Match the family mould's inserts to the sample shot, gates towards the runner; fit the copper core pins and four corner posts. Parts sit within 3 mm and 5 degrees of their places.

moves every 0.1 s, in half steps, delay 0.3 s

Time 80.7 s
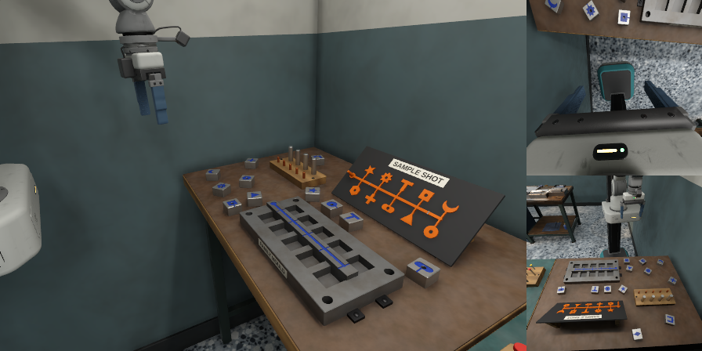C523 R439533413500600500559500419110e379416371

hold
B503500495
B511500483
B520499464
R506502500 B530499445
B537498427
B542497413
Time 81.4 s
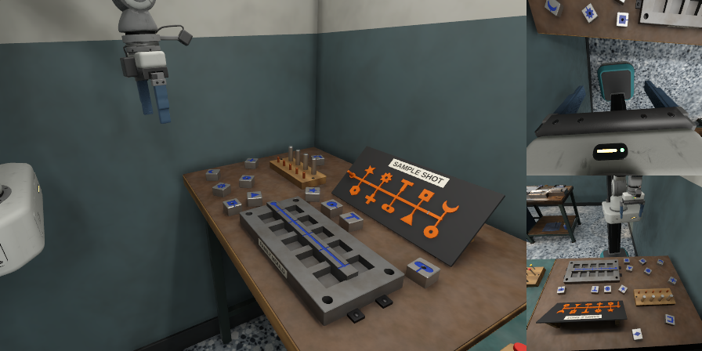C523 R444533413500600500556500417110e384416373

R504502499 B543497405
B542496403
B538494409
B531492426
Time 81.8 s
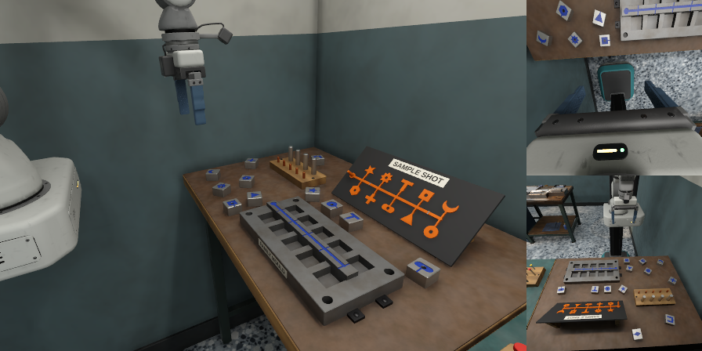C523 R467533406499600500543500410110e401416377

B520492446
B510490476
R494498502
R496498500
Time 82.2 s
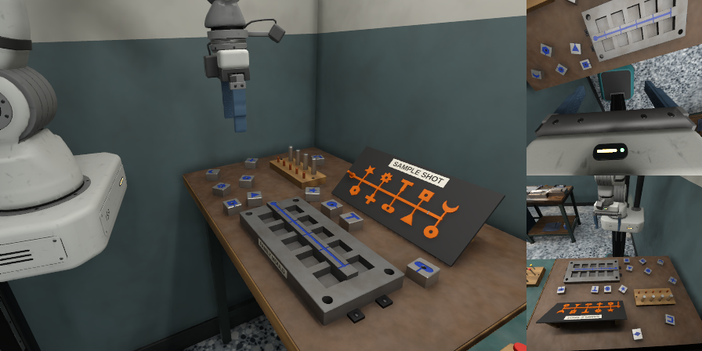C523 R486533393499600500524500403110e413416377

hold
hold
hold
R500500500
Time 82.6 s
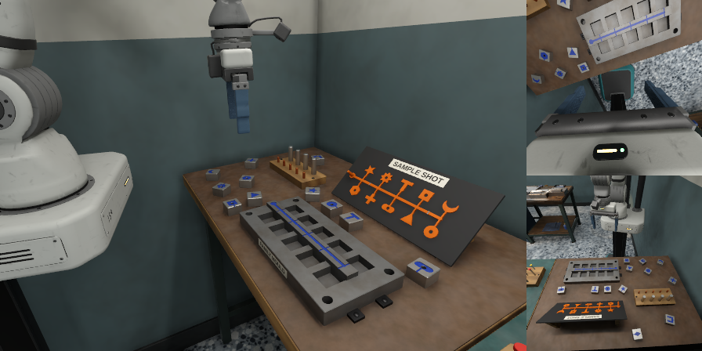C523 R486533392499600500522500403110e415416377

hold
hold
R502500502500498500460 B500500500
R504500504500492500460
R511498513500476500460
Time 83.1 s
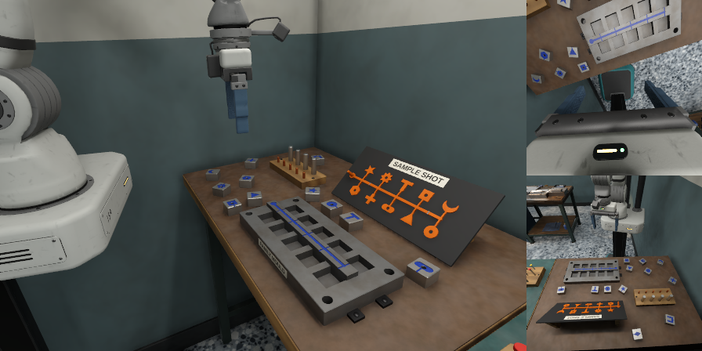C523 R486533392499600500522500403110e415416377

R523500525500458500460
R536500538500440500460
R540500544500426500500
R542498548500418500500
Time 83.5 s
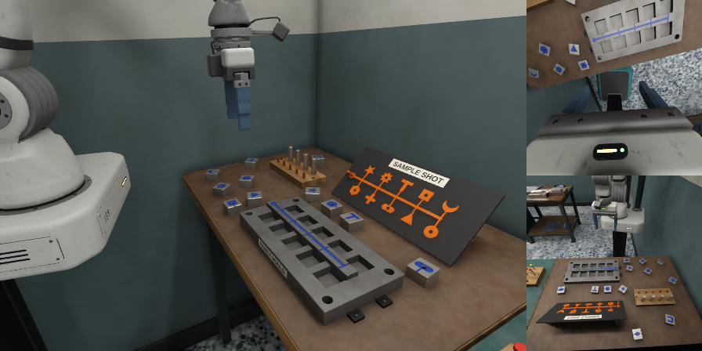C523 R487533394500600500534500406086e416416377

R547502550500418500500
R547504550500418498500
R545512550500416498500
R545530550500416500500
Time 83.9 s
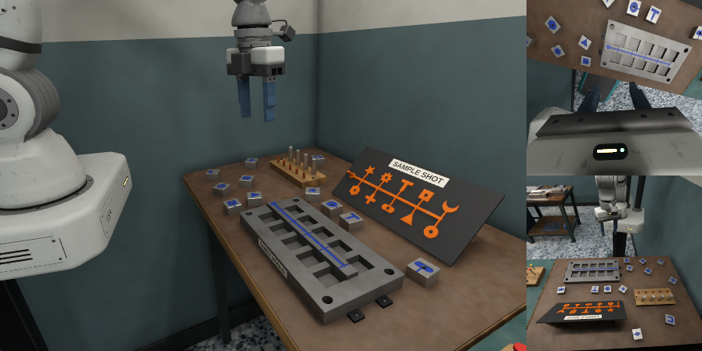C523 R498533405499600499582500443050e426419382

R547552550500416500500
R547568550502416500500
R547576550502418500500
R545580550500418498500
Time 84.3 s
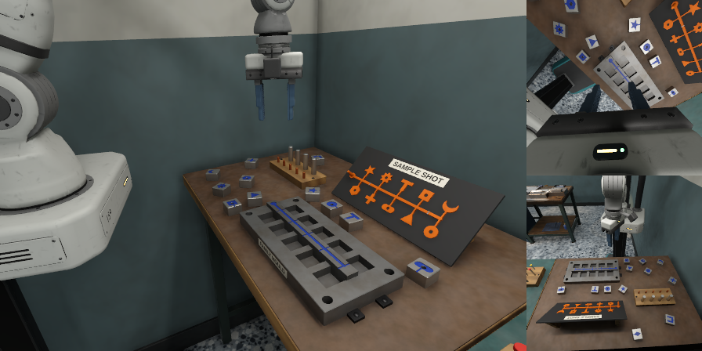C523 R507539416500600499600500501050e438424389

R545582550500416498500
R545580550502416498500
R546580548502418500500
R544580548500420500500
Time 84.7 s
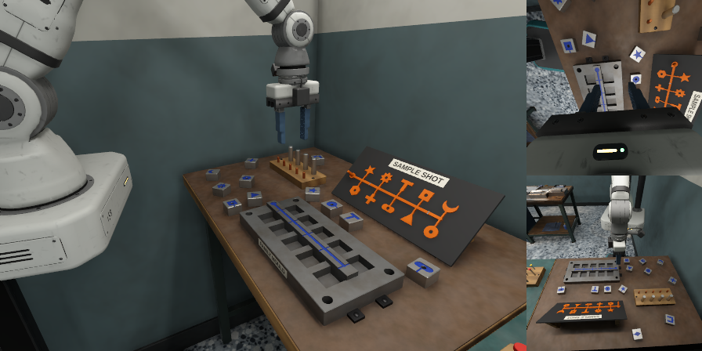C523 R517556426500600499582500558050e454435398

R540580546500424498500
R532576536500438498500
R523570525502456498500
R513552513502478500500
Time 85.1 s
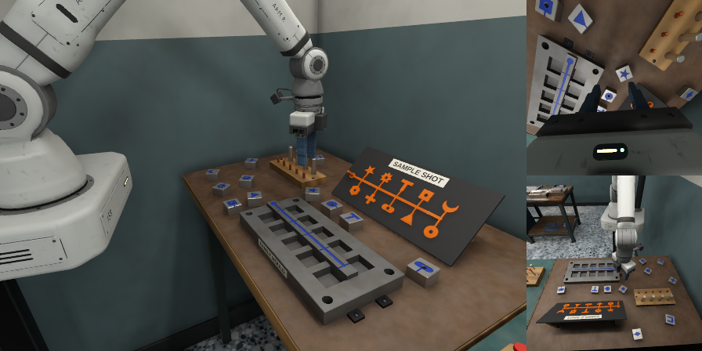C523 R526573436499600500536501593050e466449407

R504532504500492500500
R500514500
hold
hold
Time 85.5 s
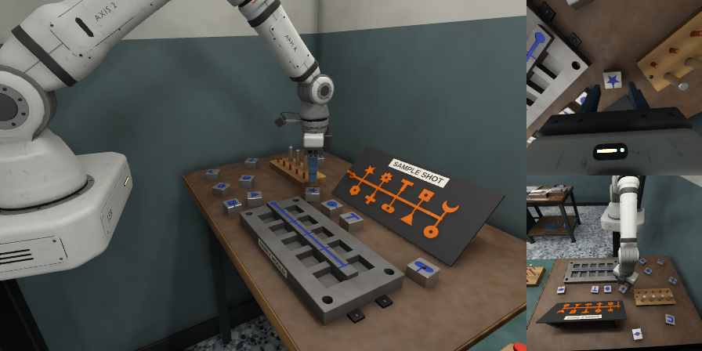C523 R529584440499600500516500599050e472458410

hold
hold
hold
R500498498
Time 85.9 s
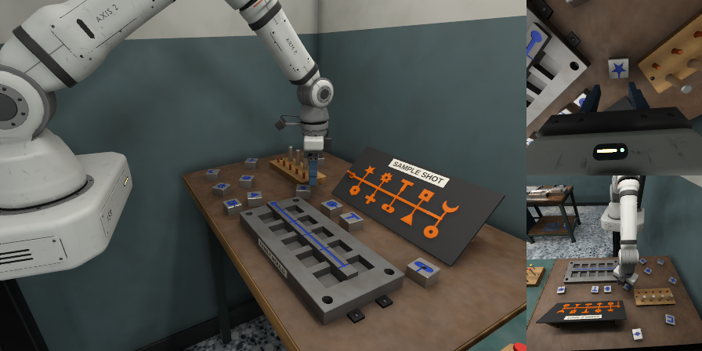C523 R529586440500600500516500599050e472459411

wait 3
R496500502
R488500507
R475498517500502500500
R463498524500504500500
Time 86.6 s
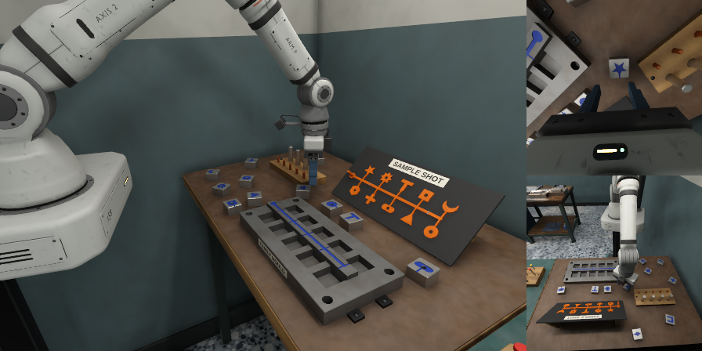C523 R529585440500600500516500599050e472459411

R471500520
R486502509
hold
hold
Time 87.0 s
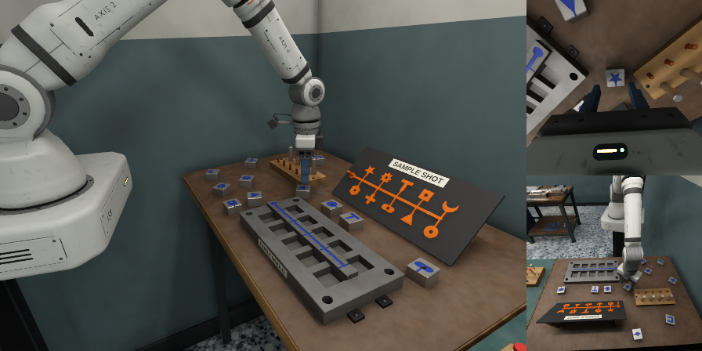C523 R523585444500600500518500598050e469457413

hold
R500514500
R500530500
R500540500
R500536500
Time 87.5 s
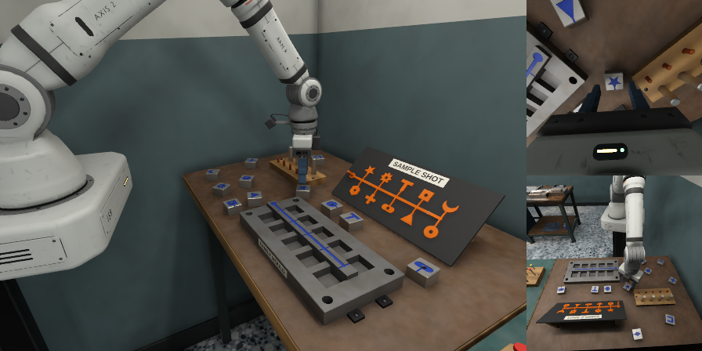C523 R523586444500600500518500598050e470457414

R498524500
R500512500500500498460
R500506500500500498460
R500502500500500500460
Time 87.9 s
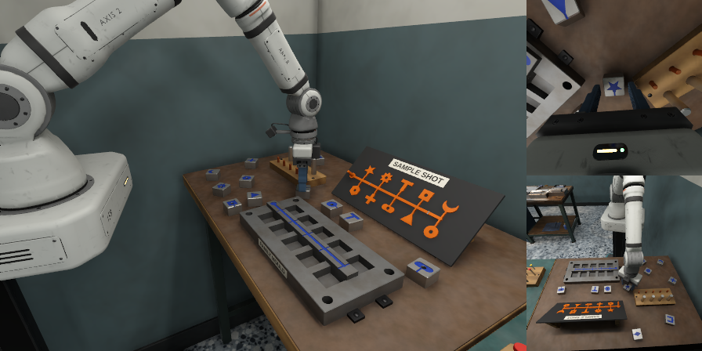C523 R523593444500600500518500598050e472461415

R500500500500500500460
R500500500502500500490
R500500500500500500490
R500496500500500500490
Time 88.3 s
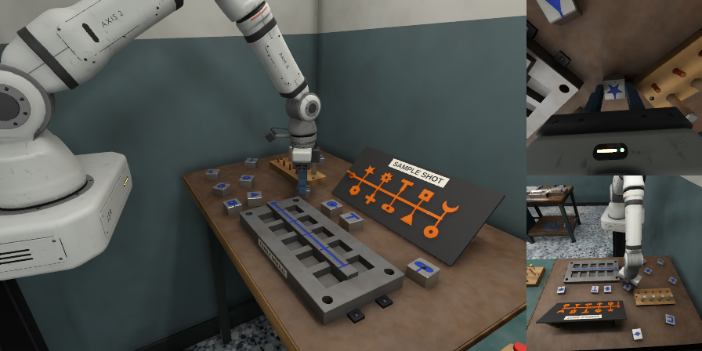C523 R523594444500600500518500598040e473462415

R498482498500502500500
R498460496500508500500
R495434488500524500500
R495422480502544500500
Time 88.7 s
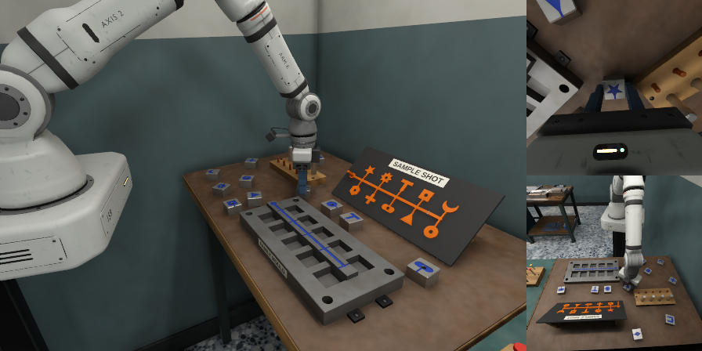C523 R523594444500600500518500598040e472462415

R492438470502562500500
R490464464500576500500
R488486463500582502500
R490494462500584502500
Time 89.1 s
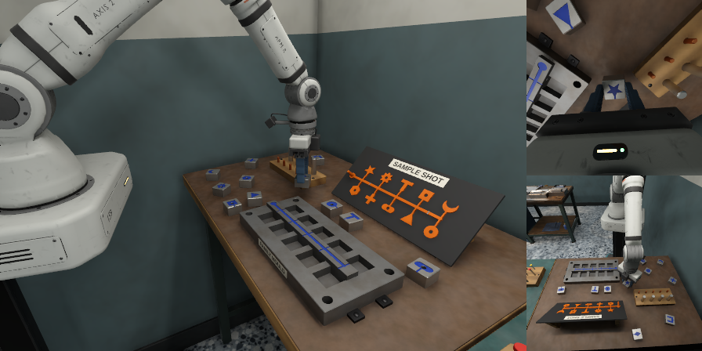C523 R522583442500600500535500594040e468454412

R488498463500586500500
R488498463500584500500
R488498463500584500500
R490498462500584502500
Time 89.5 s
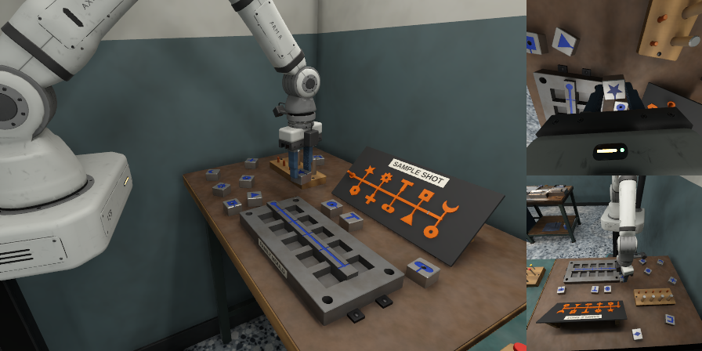C523 R520579433500600500585500553040e466448406

R488498461500584502500
R490496462500584500500
R488496463500584500500
R488498463500584500500
